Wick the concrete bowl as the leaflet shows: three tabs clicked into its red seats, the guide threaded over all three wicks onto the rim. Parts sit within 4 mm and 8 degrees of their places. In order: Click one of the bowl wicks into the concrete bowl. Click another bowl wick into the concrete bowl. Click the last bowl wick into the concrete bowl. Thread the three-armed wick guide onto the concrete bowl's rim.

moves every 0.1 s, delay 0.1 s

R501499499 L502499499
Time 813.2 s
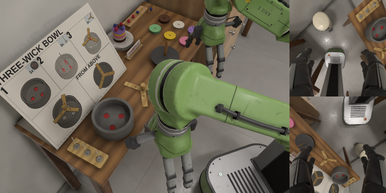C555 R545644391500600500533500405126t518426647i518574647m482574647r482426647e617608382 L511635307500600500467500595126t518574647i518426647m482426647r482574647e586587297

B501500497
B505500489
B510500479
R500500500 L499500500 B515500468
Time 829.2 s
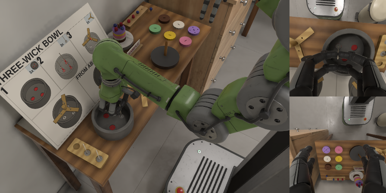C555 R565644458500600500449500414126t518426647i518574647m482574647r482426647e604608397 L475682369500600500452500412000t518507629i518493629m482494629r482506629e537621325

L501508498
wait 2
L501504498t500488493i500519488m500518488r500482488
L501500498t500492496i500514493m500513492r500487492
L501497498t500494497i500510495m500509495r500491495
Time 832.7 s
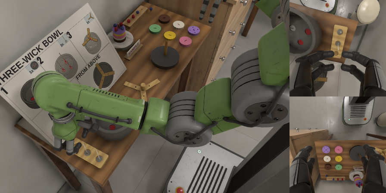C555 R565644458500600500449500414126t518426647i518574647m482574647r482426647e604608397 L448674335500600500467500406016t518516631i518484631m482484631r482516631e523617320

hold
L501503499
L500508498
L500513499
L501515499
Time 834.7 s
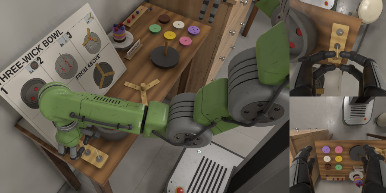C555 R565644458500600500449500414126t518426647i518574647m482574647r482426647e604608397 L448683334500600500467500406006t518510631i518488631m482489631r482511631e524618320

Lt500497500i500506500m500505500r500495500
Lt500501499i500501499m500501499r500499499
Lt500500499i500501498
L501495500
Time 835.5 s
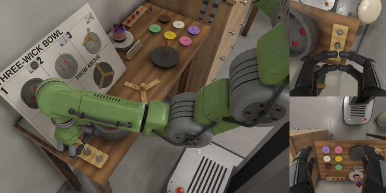C555 R565644458500600500449500414126t518426647i518574647m482574647r482426647e604608397 L448678334500600500468500405001t518509631i518492630m482493630r482507630e524618320

L512466512500495500500
L518474519500493500500
L524486527500492499500
L528495531500492499500i500501500
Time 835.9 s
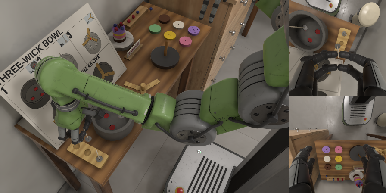C555 R565644458500600500449500414126t518426647i518574647m482574647r482426647e604608397 L453664339499600500475500403001t518509631i518492630m482493630r482507630e527617321

L528499530500493499500
L524502526500494499500
L519506520500496500500
L513508513501498500500
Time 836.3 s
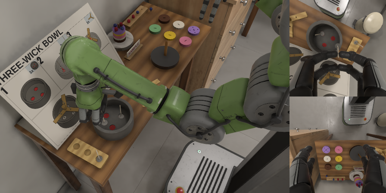C555 R565644458500600500449500414126t518426647i518574647m482574647r482426647e604608397 L464663352500600499486499401001t518509631i518492631m482493630r482507630e533618323

L507510506
L503508502
L501506500
hold
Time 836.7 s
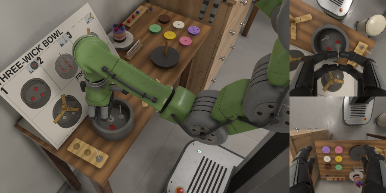C555 R565644458500600500449500414126t518426647i518574647m482574647r482426647e604608397 L467667356500600500488500401001t518509631i518492631m482493630r482507630e535619323

L501501499
hold
hold
hold
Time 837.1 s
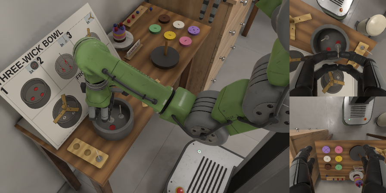C555 R565644458500600500449500414126t518426647i518574647m482574647r482426647e604608397 L467668356500600500488500401001t518509631i518492631m482493630r482507630e536620323

hold
L500504499
L500510499
L501517499
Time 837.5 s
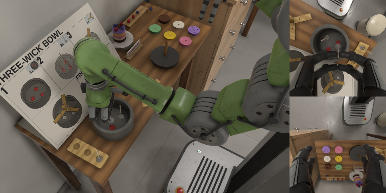C555 R565644458500600500449500414126t518426647i518574647m482574647r482426647e604608397 L467669356500600500488500401001t518509631i518492631m482493630r482507630e536620323

L501521499
L501520499
L501515499
L501510499
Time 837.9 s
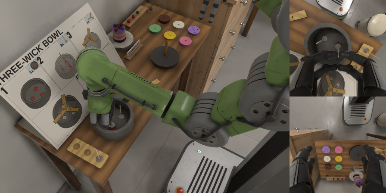C555 R565644458500600500449500414126t518426647i518574647m482574647r482426647e604608397 L467678356500600500488500401001t518509631i518492631m482493630r482507630e536621322

L501505499
L501502500
hold
hold
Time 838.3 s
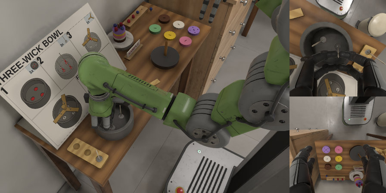C555 R565644458500600500449500414126t518426647i518574647m482574647r482426647e604608397 L467681356500600500488500401001t518509631i518492631m482493630r482507630e537621322

hold
hold
L500500499t500495497i500506496m500506496r500494496
Lt500490494i500514491m500514491r500486491
L501501500t500485489i500522484m500521484r500479484
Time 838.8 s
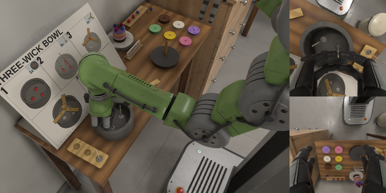C555 R565644458500600500449500414126t518426647i518574647m482574647r482426647e604608397 L467681356500600500488500401000t518509630i518493631m482493630r482507630e537621322

L501502500i500522484m500521484r500479484
L501504500t500485490m500522484r500478484
L501506499i500523484
L501507499
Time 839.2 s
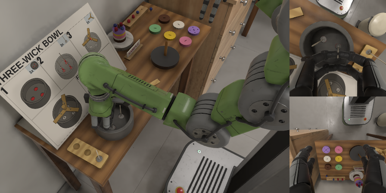C555 R565644458500600500449500414126t518426647i518574647m482574647r482426647e604608397 L467681356499600500488500401000t518507629i518493630m482494629r482506629e537621322

L502508498t500486490i500523483m500522483r500478483
L502508498
hold
L502508498
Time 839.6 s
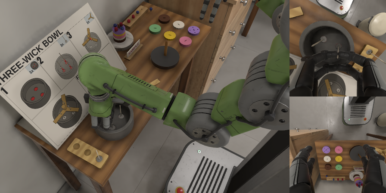C555 R565644458500600500449500414126t518426647i518574647m482574647r482426647e604608397 L467682356499600500488500401000t518507629i518493629m482494630r482506630e536621322

hold
hold
L502504498t500489494i500519489m500518488r500482488
L502500498t500493496i500513493m500512492r500488492
L501497498t500495498i500510496m500509495r500491495
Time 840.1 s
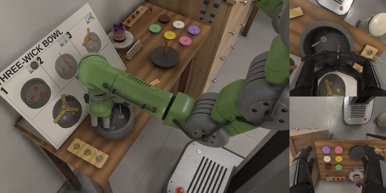C555 R565644458500600500449500414126t518426647i518574647m482574647r482426647e604608397 L467682356500600500488500401000t518507629i518494630m482494630r482506630e536621322

L501495499t500496498i500507497m500506496r500494496
L501493499t500497498i500505497m500505497r500495497
L501493500t500498499i500504498m500503498r500497498
L501494500i500503498m500502499r500498499
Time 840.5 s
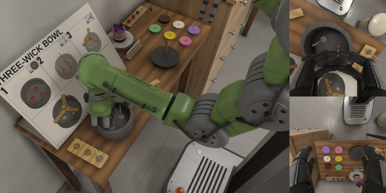C555 R565644458500600500449500414126t518426647i518574647m482574647r482426647e604608397 L467680356499600500488500401000t518508630i518493631m482494630r482506630e537621322

Lt500499499
L501498499i500502498m500501499r500499499
hold
Li500502499
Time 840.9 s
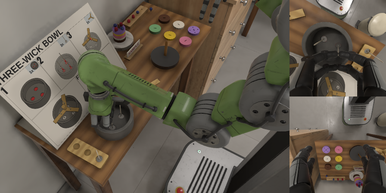C555 R565644458500600500449500414126t518426647i518574647m482574647r482426647e604608397 L467679356499600500488500401000t518509631i518493631m482493630r482507630e537621322

Lt500499499i500502499m500501500r500499500
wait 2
L501493500t500499500i500501500m500501500r500499500
L500486499t500499500i500501500m500500499r500500499
L499479494500502500500t500501500i500499500m500499500r500501500
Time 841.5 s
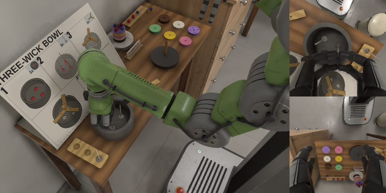C555 R565644458500600500449500414126t518426647i518574647m482574647r482426647e604608397 L467677356499600500488500401000t518509631i518493631m482493631r482507631e537621322

L496476487500505500500t500503500i500496500m500497500r500503500
L492481476500510499500t500508500i500491500m500492500r500508500
L490490467499515499500i500492499m500492500
L488496463499517500500r500506500
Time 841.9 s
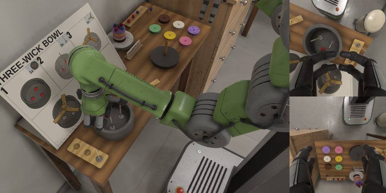C555 R565644458500600500449500414126t518426647i518574647m482574647r482426647e604608397 L465668348500600501476501403010t518513631i518488631m482489630r482511630e536620321

L488500462500517500500
L491504467500513500500
L493508474499509500500
L496510485499506500500
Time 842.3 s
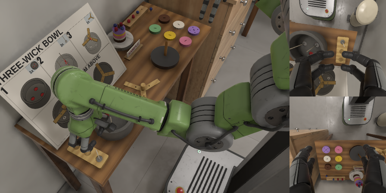C555 R565644458500600500449500414126t518426647i518574647m482574647r482426647e604608397 L460669333500600501456501410016t518516631i518484630m482484631r482516631e535619318

L498511493
L500508497
L501505499
hold
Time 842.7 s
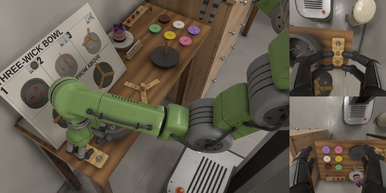C555 R565644458500600500449500414126t518426647i518574647m482574647r482426647e604608397 L459674330500600500452500412016t518516631i518484630m482484631r482516631e534619318

L501501500
hold
hold
hold
L500503499
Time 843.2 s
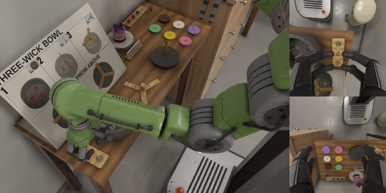C555 R565644458500600500449500414126t518426647i518574647m482574647r482426647e604608397 L459674330500600500452500412016t518516631i518484630m482484631r482516631e534620318

L500508498
L501512498
L501514499
L501514500
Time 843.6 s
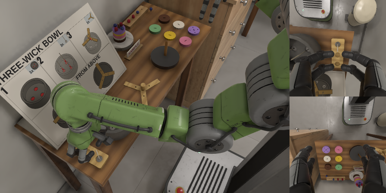C555 R565644458500600500449500414126t518426647i518574647m482574647r482426647e604608397 L459678330500600500452500412016t518516631i518484630m482484631r482516631e534620317

L501511500500500501500
L501507500
L501503500
L501501499
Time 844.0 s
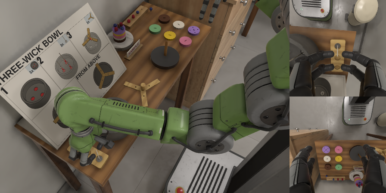C555 R565644458500600500449500414126t518426647i518574647m482574647r482426647e604608397 L459683330500600500452500412016t518516631i518484630m482484631r482516631e535621317

L501501499
hold
hold
hold
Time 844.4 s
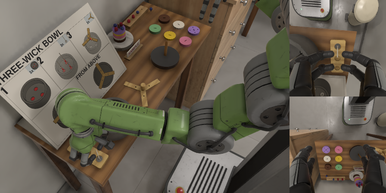C555 R565644458500600500449500414126t518426647i518574647m482574647r482426647e604608397 L459684330500600500452500412016t518516631i518484630m482484631r482516631e535621317

Lt500493500i500505500m500505500r500495500
L501500499
Li500505500m500505500r500495500
Lt500496500i500505500m500505500r500495500
Lt500497500i500505500m500505500r500495500
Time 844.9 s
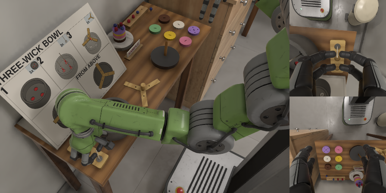C555 R565644458500600500449500414126t518426647i518574647m482574647r482426647e604608397 L459684330500600500452500412005t518510631i518489630m482489631r482511631e535621317

Lt500497500i500505500m500505500r500495500
Lt500501500i500501500m500503500r500498500
L501498500t500501499i500500499m500500499r500500499
L501491500i500500499
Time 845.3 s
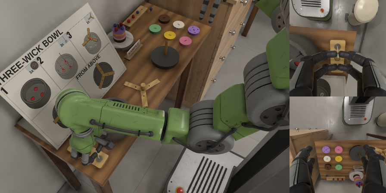C555 R565644458500600500449500414126t518426647i518574647m482574647r482426647e604608397 L459684330500600500452500412001t518509631i518492631m482493631r482507631e535621317

L501482500t500498499i500502499m500501499r500499499
L501470501
L501460503
L501457510
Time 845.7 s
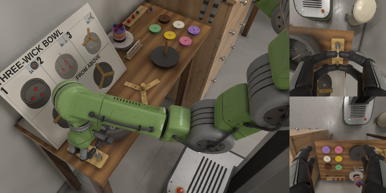C555 R565644458500600500449500414126t518426647i518574647m482574647r482426647e604608397 L459674330499600500452500412000t518508631i518492631m482493630r482507630e535620317

L502460519
L503473530
L503486540
L503494546
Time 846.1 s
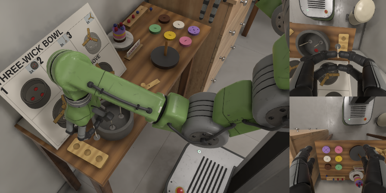C555 R565644458500600500449500414126t518426647i518574647m482574647r482426647e604608397 L460660340499600500452499412000t518508631i518492631m482493630r482507630e532617320

L504498547
L504500547
L505503544
L504510533501501500500
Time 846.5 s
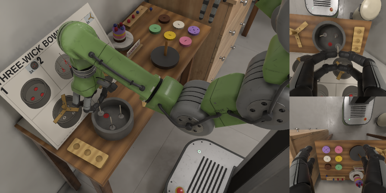C555 R565644458500600500449500414126t518426647i518574647m482574647r482426647e604608397 L461659361500600499452499412000t518508631i518492631m482493630r482507630e528616326

L503517521
L501518510
L500515503
L501510499
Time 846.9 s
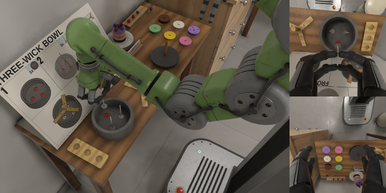C555 R565644458500600500449500414126t518426647i518574647m482574647r482426647e604608397 L461666370500600499452499412000t518508631i518492631m482493630r482507630e526616330

L501505499
L501502499
L501501499
hold
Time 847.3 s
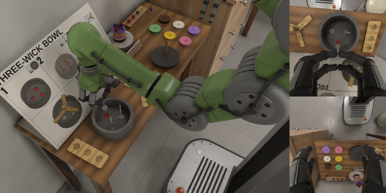C555 R565644458500600500449500414126t518426647i518574647m482574647r482426647e604608397 L461669370500600500452500412000t518508631i518492631m482493630r482507630e527617330

hold
hold
L500504499
L501510499
L501516499
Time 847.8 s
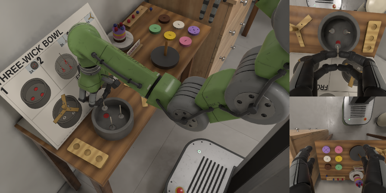C555 R565644458500600500449500414126t518426647i518574647m482574647r482426647e604608397 L461670370500600500452500413000t518508631i518492631m482493630r482507630e527617330

L500521498
L500519498
L501515499
L501509500
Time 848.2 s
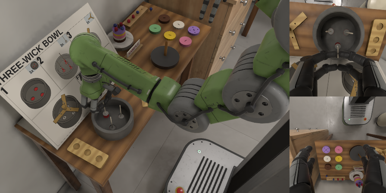C555 R565644458500600500449500414126t518426647i518574647m482574647r482426647e604608397 L461678369500600500452500412000t518508631i518492631m482493630r482507630e527618330

L501505499
L501502499
L501501499
hold
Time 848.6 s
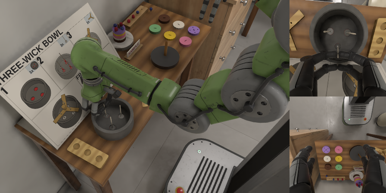C555 R565644458500600500449500414126t518426647i518574647m482574647r482426647e604608397 L461681369500600500452500412000t518508631i518492631m482493630r482507630e527618329

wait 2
Lt500496498i500507496m500506497r500493497
Lt500490494i500515490m500514491r500486491
L501501500t500485489i500522483m500521484r500479484
L501503500t500485489i500523483m500522483r500478483
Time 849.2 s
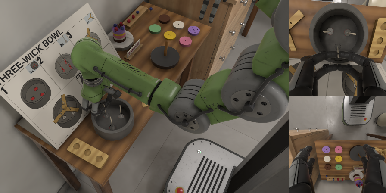C555 R565644458500600500449500414126t518426647i518574647m482574647r482426647e604608397 L461681369500600500452500412000t518507630i518493630m482494630r482506630e528618329

L501504499t500487491i500520486m500519486r500481486
L501506499t500486490i500522484m500520485r500480485
L501508498t500485489i500523483m500521484r500479484
L502509498
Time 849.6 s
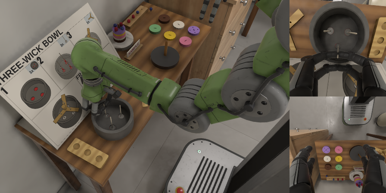C555 R565644458500600500449500414126t518426647i518574647m482574647r482426647e604608397 L461682370500600500452500412000t518507630i518493629m482495629r482505629e527618330

hold
L502509498
hold
hold
L502504498t500486491i500522486m500520486r500481486
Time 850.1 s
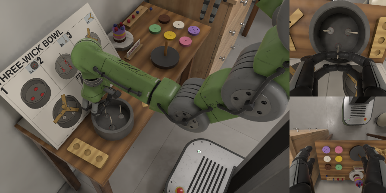C555 R565644458500600500449500414126t518426647i518574647m482574647r482426647e604608397 L461682370500600500452500412000t518507629i518493629m482495629r482505629e527618330

L502500498t500490494i500517491m500515490r500486491
L501497498t500493496i500512494m500510494r500490494
L501495498t500494497i500509496m500507496r500493496
L501494499t500496497i500507496m500505497r500495497
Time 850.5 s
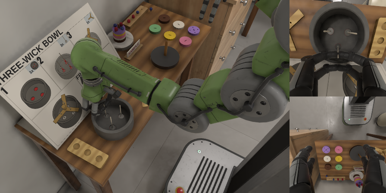C555 R565644458500600500449500414126t518426647i518574647m482574647r482426647e604608397 L461682369500600500452500412000t518507630i518493630m482495629r482505629e527618330

L501493499t500497498i500506496m500504498r500496498
L501493500i500505497m500503499r500497499
L501495500t500498498i500504497m500502499r500498499
Lt500498499i500503498r500498500
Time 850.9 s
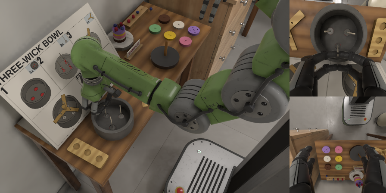C555 R565644458500600500449500414126t518426647i518574647m482574647r482426647e604608397 L461680369500600500452500412000t518507631i518493631m482494630r482506630e528618329

Lt500498499m500502499r500499499
Lt500498499i500502498m500502499
Lm500501499r500499499
hold
Lt500499499i500502499
L501498499m500501500r500499500
L501493499i500501500
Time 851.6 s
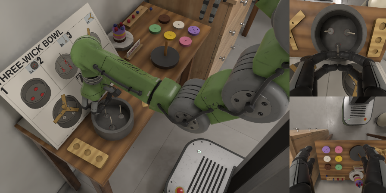C555 R565644458500600500449500414126t518426647i518574647m482574647r482426647e604608397 L461679369500600500452500412000t518508631i518492631m482493630r482507630e528618329

L502487500t500501500i500499500m500499500r500501500
L506479504500503500500r500501500
L511475509500507500500t500503501i500497500m500498500r500502500
L518481517500511500500t500507500i500493500m500493500r500507500
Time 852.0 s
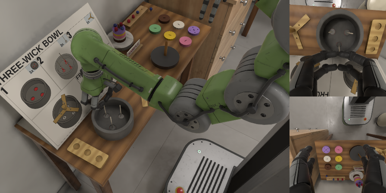C555 R565644458500600500449500414126t518426647i518574647m482574647r482426647e604608397 L463672371499600500449500414002t518509631i518491631m482492631r482508631e528618330

L524489524500515499500t500512500i500488500m500487500r500513500
L526495525500517499500t500513501i500487500m500486500r500515500
L525498524500517500500m500489500r500511500
L524500522500518500500t500505500
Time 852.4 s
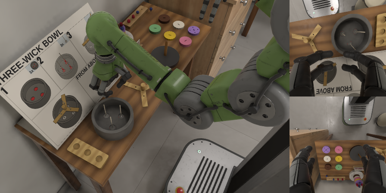C555 R565644458500600500449500414126t518426647i518574647m482574647r482426647e604608397 L473668381500600500431500428026t518521632i518480631m482480631r482520631e531617332

L523500521500518499500
L523500521500517499500t500500498
L523499521501517500500
L524499521501518500500
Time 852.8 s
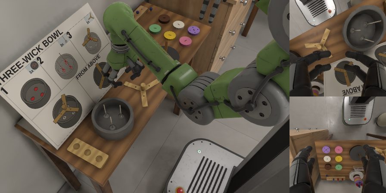C555 R565644458500600500449500414126t518426647i518574647m482574647r482426647e604608397 L483668391500600500414500449032t518524631i518477631m482476631r482524631e534617334

L524501521500518500500
L524507521500517500500
L523513520501516499500
L518519514501514499500
